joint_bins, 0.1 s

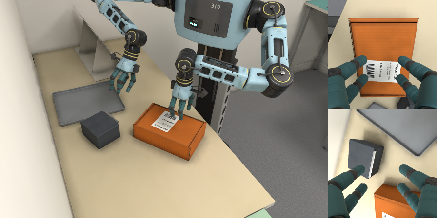R joints 102 63 -125 136 46 -70 -95, 421 -227 165, 45 -9 -89, -89 -1 -46, 55, tips 19 -36 131, 19 35 131, -19 35 131, -19 -35 131. L joints 61 28 -73 108 66 -99 -105, 410 56 164, 1 -1 -100, 100 2 1, 50, tips 19 33 131, 19 -33 131, -19 -33 131, -19 33 131. Torso joints 752. Base. Camera 1157 382 858, -67 -36 -65, -50 87 3

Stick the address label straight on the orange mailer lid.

128 128 128 128 128 128 128 126 128 128 128 128 128 128 128 128 128 128 128 128 128 133 130 132 131 127 127 113 128 128 128 128 128 128 128 128 128 128 128 128 128 128 128 128
